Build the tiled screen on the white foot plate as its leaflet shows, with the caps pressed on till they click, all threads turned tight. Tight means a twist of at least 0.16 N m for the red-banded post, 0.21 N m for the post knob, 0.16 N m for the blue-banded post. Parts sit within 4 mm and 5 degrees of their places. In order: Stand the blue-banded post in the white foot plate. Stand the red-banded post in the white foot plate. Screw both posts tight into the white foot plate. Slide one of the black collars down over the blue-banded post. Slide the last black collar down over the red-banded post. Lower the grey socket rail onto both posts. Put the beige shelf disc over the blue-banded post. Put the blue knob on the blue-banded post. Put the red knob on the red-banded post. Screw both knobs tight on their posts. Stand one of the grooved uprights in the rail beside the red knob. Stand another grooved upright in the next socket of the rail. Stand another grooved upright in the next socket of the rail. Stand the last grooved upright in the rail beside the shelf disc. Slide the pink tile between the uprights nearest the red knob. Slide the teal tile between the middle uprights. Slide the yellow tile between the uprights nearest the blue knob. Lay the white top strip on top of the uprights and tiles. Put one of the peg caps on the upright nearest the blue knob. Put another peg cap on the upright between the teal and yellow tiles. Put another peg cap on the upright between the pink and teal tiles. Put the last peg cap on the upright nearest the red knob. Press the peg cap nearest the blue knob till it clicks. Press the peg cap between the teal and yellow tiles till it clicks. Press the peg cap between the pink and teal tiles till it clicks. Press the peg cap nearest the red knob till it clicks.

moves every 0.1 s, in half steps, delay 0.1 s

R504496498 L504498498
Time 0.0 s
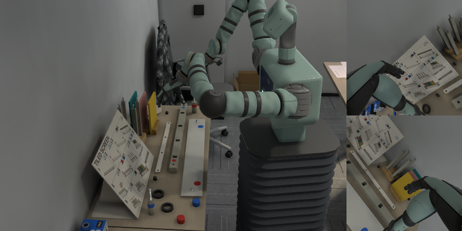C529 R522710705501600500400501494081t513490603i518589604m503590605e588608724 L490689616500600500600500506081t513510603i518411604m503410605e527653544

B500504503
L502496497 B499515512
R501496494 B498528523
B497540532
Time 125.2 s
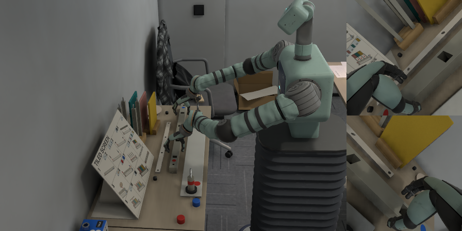C529 R501772741501600500401501510054t513506604i518572605m503573605e595708746 L492772651500600500599500490054t513493604i518427606m503428605e545705584

R502508497 L504508498
hold
R503496499
L501496498
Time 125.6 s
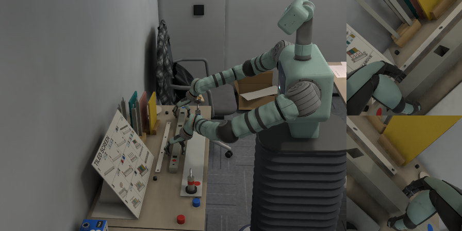C529 R501776741500600500401500510054t513506604i518572605m503573605e595709745 L492775651500600500599500490054t513493604i518427606m503428605e546706585

R501496498
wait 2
L503496499
R501494498
hold
L504496498
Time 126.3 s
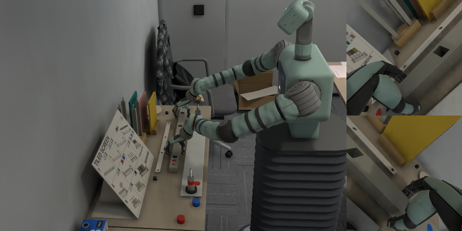C529 R501775741500600500401500510054t513506604i518572605m503573605e594709745 L492775652500600500599500490054t513493604i518427606m503428605e546706585

R502496497
hold
Rt500505500i500495500m500495500 Lt500495500i500504500m500505500
hold
Rt500505500i500495500m500495500 Li500504500m500505500
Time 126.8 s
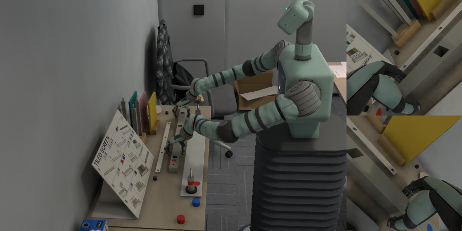C529 R501775741500600500401500510052t513507604i518572605m503572605e594709745 L492775652500600500599500490052t513493604i518428606m504429605e546706585

Rt500505500i500495500m500495500 Lt500496500i500504500m500505500
Rt500504500i500495500m500495500 Lt500496500i500504500m500505500
Rt500504500i500495500m500495500 Lt500496500i500505500m500505500
Rt500504500i500495500m500495500 Lt500496500i500505500m500505500
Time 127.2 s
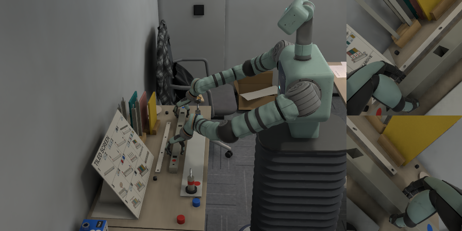C529 R501775741500600500401500510039t513513604i518565605m503565605e594709745 L492775652500600500599500490040t513487604i518433606m504435605e546706585

Rt500504500i500495500m500495500 Lt500496500i500506500m500505500
Rt500504500i500495500m500495500 Lt500496500i500506500m500501500
Rt500505499i500497499m500498499 Lt500496500i500506500m500499500
Rt501518496i499490497m500495498 Lt500495499i500504499m500503499
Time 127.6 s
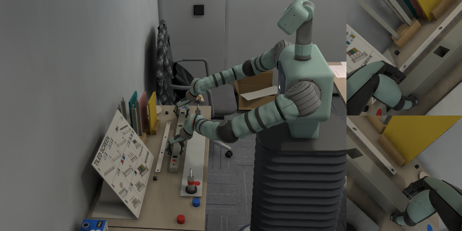C529 R501775741500600500401500510032t513516605i518560606m503560606e594709745 L492775652500600500599500490032t513484605i518439606m504439606e546706585

Rt503530490i499482494m500492496 Lt501482496i500512497m500508498
Rt503532488i499480493m500490496 Lt502471490i499519493m500512496
Rt503532488i500478493m500488496 Lt503467487i499522492m500512496
R501484498 L501484498t503467487i499522492m500512496
R501464498 L501464498
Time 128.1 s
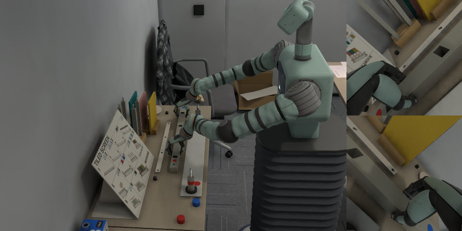C529 R501776741500600500401500510028t513519604i518559605m503559605e594709745 L492775652500600500599500490028t513482604i518441605m503441605e546706585

R502438497 L502440497e482474484
R502418497 L503420495e475464480
R504402498 L504404498
R504396498 L504398498
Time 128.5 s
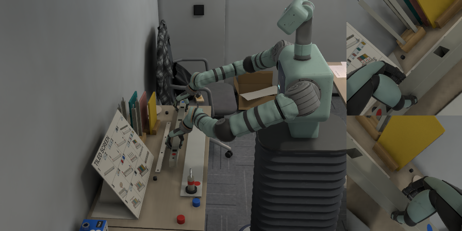C529 R501764741500600501401500510028t513518604i519558605m503559605e596704749 L492764652500600500599500490028t513481604i518441605m503441605e543701581

R503396495 L503396495
R505398491 L505396491
R512410472 L512410472e482462468
R526434446 L526434446e487474441
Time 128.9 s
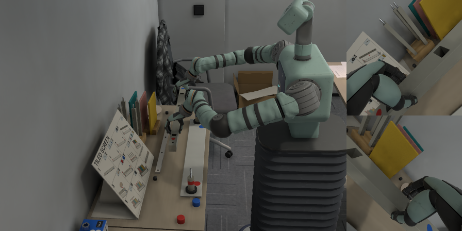C529 R501742740500600501401500510028t513518604i519558605m503559605e597694754 L492742651500600500599500490028t513481604i518441605m503441605e538694576

R537458422 L537460422e497490421
R541480410 L544482410e507498413
R543492407 L545494408e514500412
R543496407498498499500 L545498408
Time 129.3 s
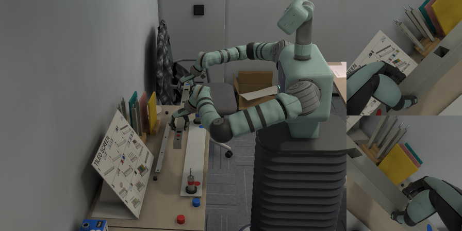C529 R508733725500600501401500511028t513518604i519558605m503559605e598690756 L499733636499600500599501490028t513481604i518441605m503441605e538690559

R540498412 L543498411
R538498420 L540498419499498497500
R530504436 L532506437
R519518462t503533487m501489496 L519520462
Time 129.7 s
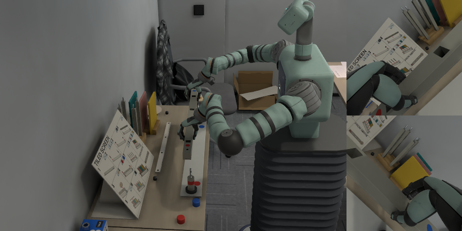C529 R517733706500600501401500510028t513518604i519558605m503559605e596694754 L508733617500600500600500490028t513482604i518441605m503441605e543690540

R509520482 L510520483
R503508495 L505508496
R503498499
L503496499
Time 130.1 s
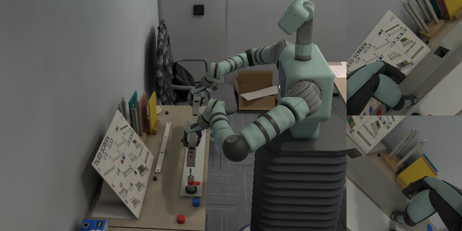C529 R519737701500600500401500510028t513518604i519558605m504559605e595697752 L510737612500600500600500491028t513482604i518441605m503441605e546692535

hold
R504500498 L503502499
R503510499 L500512500501502503500
R504514500501500503500 L500516500
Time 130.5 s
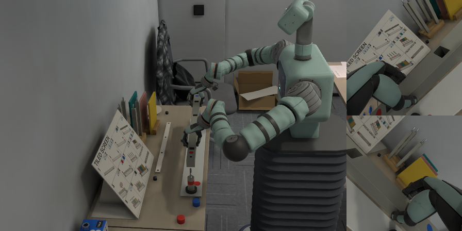C529 R519738701500600500400500510028t513518604i519558605m504559605e595698752 L510738612500600500600500491028t513482604i518441605m503441605e546692535

R504514500 L502516501
R503514499500500500500 L503514499
R501514498 L503514499
R502514497 L503514499
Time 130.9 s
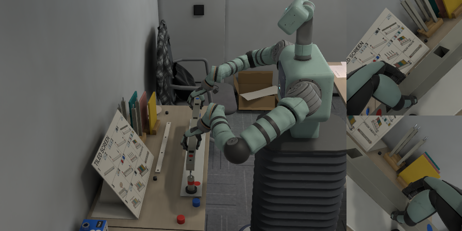C529 R519742702500600500401500510028t513518604i519558605m504559605e597700751 L510742612499600500599501490028t513482604i518441605m503441605e547695536

R504512498 L504512498
R504508498 L503508499
hold
hold
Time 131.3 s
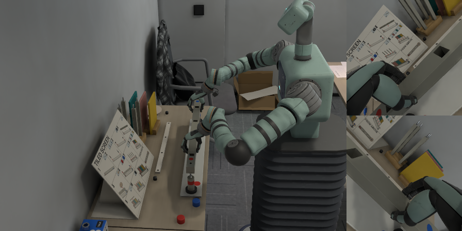C529 R520746701500600500401500510028t513518604i519558605m504559605e597702751 L510746612499600500599501490028t513482604i518441605m503441605e548697536

hold
R501518498t504533487i497478492 L501518498
R501540498 L501540498
R503540499 L503540499
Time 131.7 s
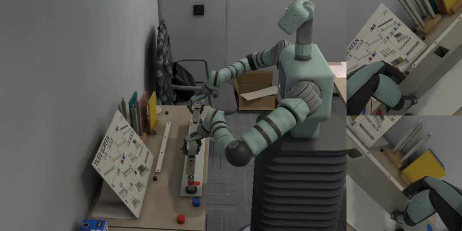C529 R519749701500600500401500510028t513518604i517558605m504559605e598703750 L510749612500600500599501490028t513481604i518441605m503441605e549698536

R503530499 L504528498
R503512499 L504514498
R503500499
hold
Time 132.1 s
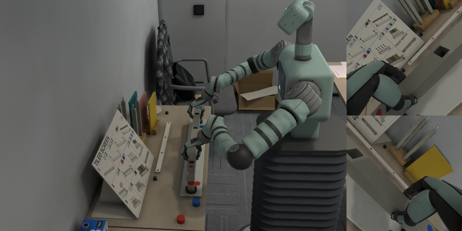C529 R519755701500600500400500510028t513518604i516558605m504559605e599707749 L510755612499600500599501490028t513481604i518441605m503441605e550702537

hold
R503498499t503525492i501484495m500492498 L501500498t503474492i499517495m501509497
Rt501509498i500494499m500497499 Lt501491498i500506499m500503499
Rt500499500i499500500m500501500 Lt500501500i500499500m500499500
R501498498t500499500i499501500 Lt500501500i500499500m500499500
Rt500498500i500501500m500501500 Lt500501500i500498500m500498500
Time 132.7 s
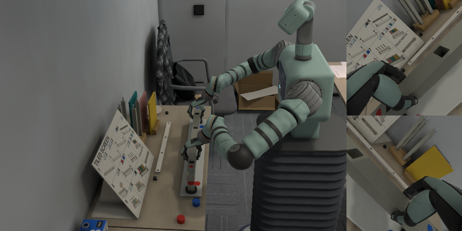C529 R520755701500600500400500510029t513518604i516559605m503560605e599707749 L510755612499600500599501490029t513482604i518441605m503440605e550702537

Rt500498500i500502500m500502500 Lt500502500i500498500m500498500
Rt500494500i500505500m500506500 Lt500506500i500495500m500495500
Rt500490500i501511500m500511500 Lt500510500i500490500m500490500
Rm500510500 Lt500509500i500490500m500490500
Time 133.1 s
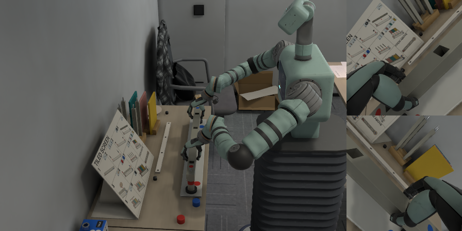C529 R519756701500600500401500510036t512514604i516563606m503563605e599707748 L510756612499600500599501490036t513486605i518437606m503437605e550702537

Rm500506500
Rt500498500i501503500 Lt500502500
Ri501501500
R503494499 L503494499
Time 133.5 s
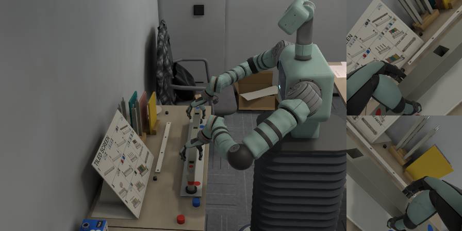C529 R520756701500600500401500510054t512505604i517572606m503572605e599707748 L510756612499600500599501490055t513494605i518427606m503427605e550702537

R503480499t500501500 L503480499e491486499
R501466498 L501466498
R501458498 L501458498
R501454498 L501454498
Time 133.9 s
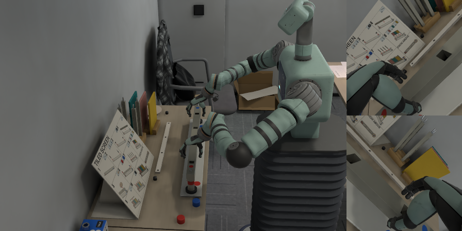C529 R520751701500600500401500510054t512506604i518572606m503572605e598705749 L510751612499600500599501490055t513494605i518427606m503427605e549700536

R503458499 L501458498
R503466499 L503466499
R501480498 L503480499
R501492498
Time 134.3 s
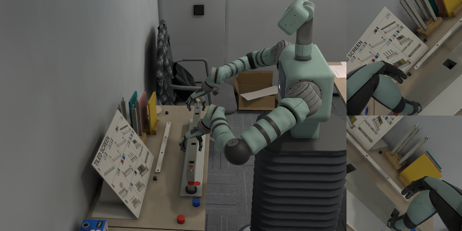C529 R520744701500600500401499510054t512506604i518572606m503572605e597701751 L510743612499600500599501490055t513494605i518427606m503427605e548696536

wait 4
R503498499
hold
hold
hold
Rt500498500i499503500m500496499
Rt500493500i498508500m500482491
Rt500488500i496513499m501470476
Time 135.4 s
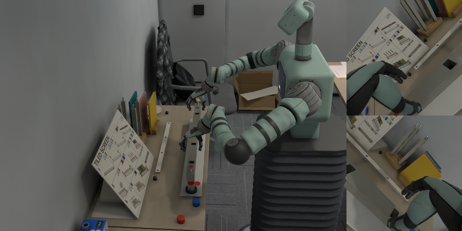C529 R520743701500600500401500510054t512506604i517573606m503572605e597701751 L510743612499600500599501490055t513494605i518427606m503427605e547696536

Rt500486499i496513498m501471467
Rm502483468
hold
hold
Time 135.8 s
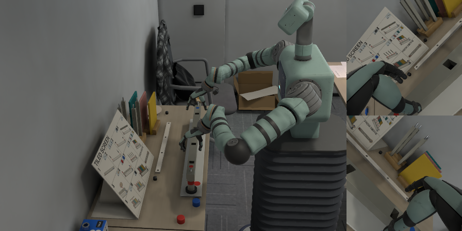C529 R520743701500600500401500510058t512493604i513587604m505540577e597701751 L510743612499600500599501490055t513494605i518427606m503427605e547696536

Rm500500497
hold
R501498503500502500500t501502501i500493502 L500494496
R491496515500510500500t500507501i500490501 L488482481
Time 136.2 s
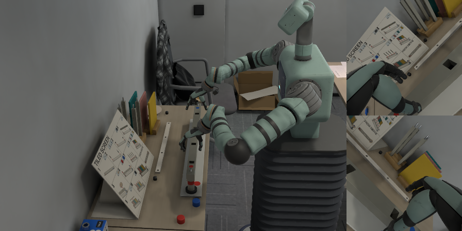C529 R520743702500600500401500510060t512490603i513588604m505537563e597701751 L510743612499600500599501490055t513494605i518427606m503427605e547696536

R476496532500518500500t500511501 L474470463
R460500546500526500500t500511501i500495500 L463458442
R451502557502532501500t500505501i500497500 L459448425
R450508563502536501500t500509501i500485500m501500498 L465450412
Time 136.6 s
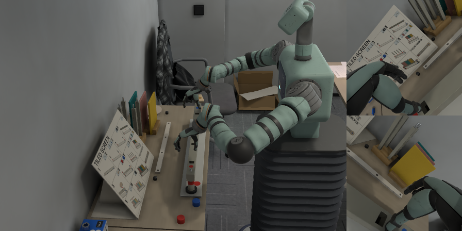C529 R513744710500600500403500526043t513502606i513578605m505537563e595701750 L504736602499600500599501490055t513494605i518427606m503427605e549690529

R447518566500538500500t500496498i500498500m501500500 L475456403
R447528566500538500500t500498499 L490464398
R448538565502536501500 L503472396
R450548563502536501500t500501499 L517482396
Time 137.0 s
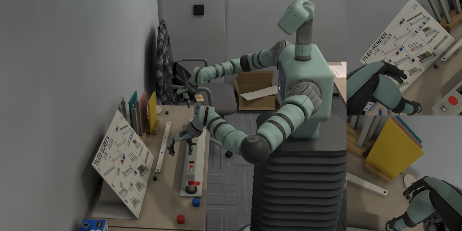C529 R500749725501600499415501552042t513501605i513574605m506537562e589703746 L499727581499600501599501490055t513494605i518427606m503427605e558680515

R453552558501532503500t500505500i500493500m499500499 L529490396
R464546546501526503500t501517500i501481499m500500497 L535496397
R477534533503518502500t500501500i500499500m500499500 L542498401
R490516517503508502500t500496499i500508500 L550500404
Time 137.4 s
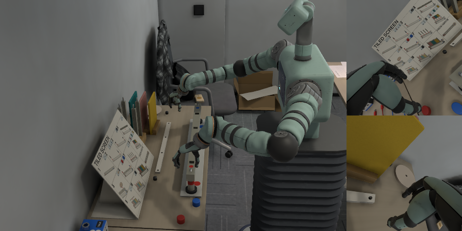C529 R491760736501600499428501570028t513510605i513564605m505537561e581707739 L505726558499600501599501490055t513494605i518427606m503427605e576669501

L558502406
L565504413499500497500
Rm500501500 L569506418
L573506423
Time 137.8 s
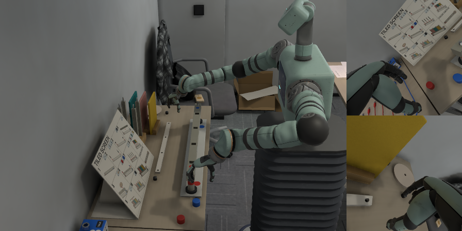C529 R490762737500600500429500571039t513503604i513575605m505536562e579707737 L518727537500600500599500489055t513494605i518427606m503427605e594651497

L577508428
L579510433
L577510440
L565508451
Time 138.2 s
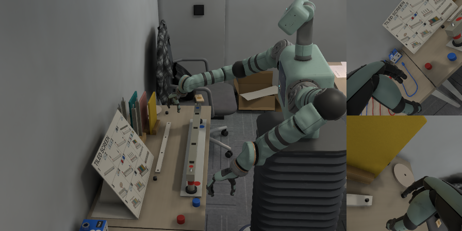C529 R490762737500600500429500571040t513503604i513575605m505537562e579707737 L535729521500600500599500490055t513494605i518427606m503427605e606634501

L549506467
L528502482
hold
hold
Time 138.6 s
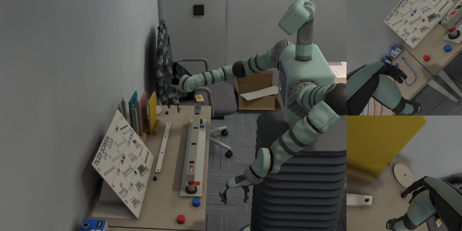C529 R490762737500600500429500571040t513503604i513575605m505537562e579707737 L544731514500600500599500489055t513494605i518427606m503427605e613631503

hold
R502498501
hold
L503498502
hold
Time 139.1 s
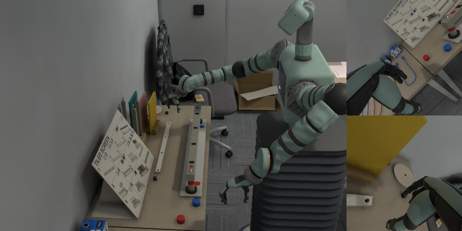C529 R490762737500600500429500571040t513503604i513575605m505537562e579707737 L543731515500600500599500490055t513494605i518427606m503427605e613631503

hold
hold
B499498501
B498491506
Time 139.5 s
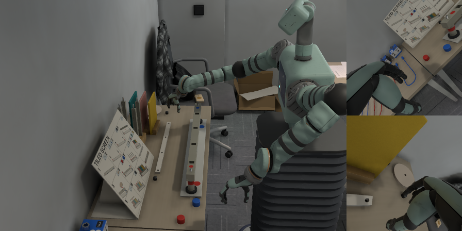C529 R490762737500600500429500571040t513503604i513575605m505537562e579707737 L544731515500600500599500490055t513494605i518427606m503427605e613631503

B496481513
B494471520
B492462526
B491454532
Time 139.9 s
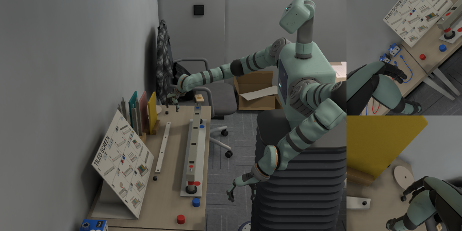C529 R488762740500600501426500567040t513503604i513575605m505537562e578707743 L552731520500600501600500494055t513494605i518427606m503427605e620631510

B490447537
L501498503 B489441540
B489438542
B489436544
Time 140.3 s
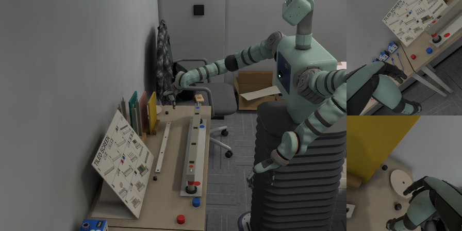C529 R482762748500600500419500558040t513503604i513575605m505537562e571707759 L571731537500600500600500506055t513494605i518427606m503427605e639631533

B488435545
B488436545
B489439543
B490442540
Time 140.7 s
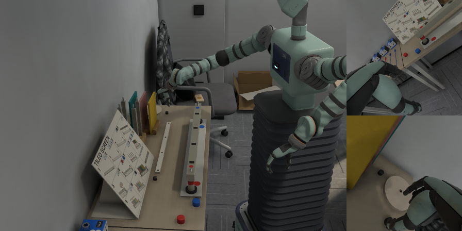C529 R474762755500600500411500546040t513503604i513575605m505537562e561707779 L592731559500600500598500520055t513494605i518427606m503427605e659631564

B490448536
B491455531
B493463525
B495471520
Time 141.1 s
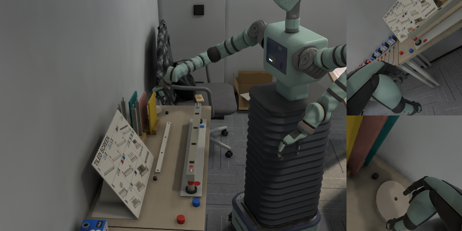C529 R467762761500600500407500537040t513503604i513575605m505537562e550707793 L605730578500600500595500530055t513494605i518427606m503427605e672631591

B496481513
B498491506
hold
hold
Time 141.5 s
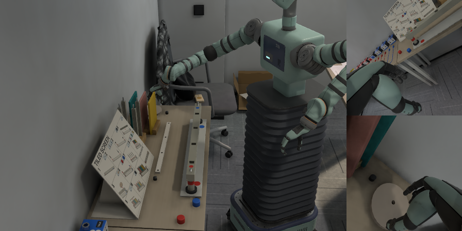C529 R464762762500600500406500534040t513503604i513575605m505537562e545707799 L608730585500600500594500533055t513494605i518427606m503427605e676631603

hold
hold
hold
hold
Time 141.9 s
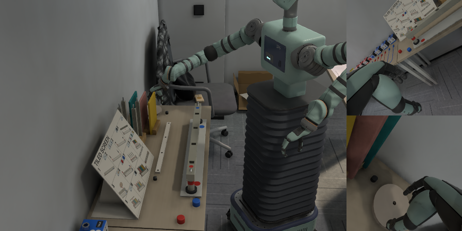C529 R464762761500600500406500534040t513503604i513575605m505537562e545707799 L608731583500600500594500533055t513494605i518427606m503427605e676631603

hold
hold
hold
R502510504
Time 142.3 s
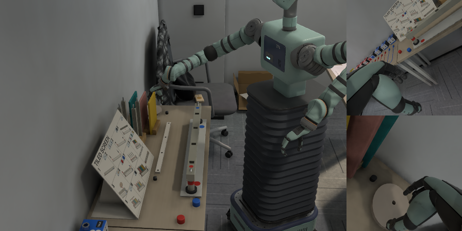C529 R464762761500600500406500534040t513503604i513575605m505537562e545707799 L608731584500600500594500533055t513494605i518427606m503427605e676631603

R504522509500502500500
R504526512
R504522509
R503510507
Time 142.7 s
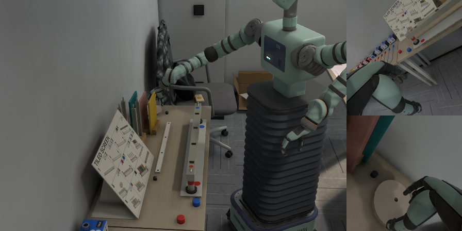C529 R465767763500600500406500534040t513503604i513575605m505537562e546709799 L608731584500600500594500533055t513494605i518427606m503427605e676631603

hold
hold
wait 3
R499498502
hold
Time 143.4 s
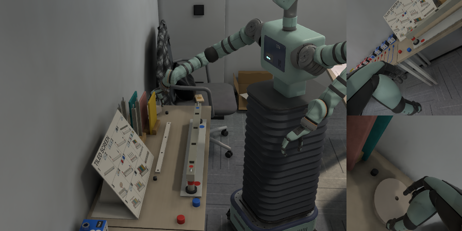C529 R465768763500600500406500534040t513503604i513575605m505537562e546709799 L608731584500600500594500533055t513494605i518427606m503427605e676631603

hold
hold
R501520503
R501542503
R501542503
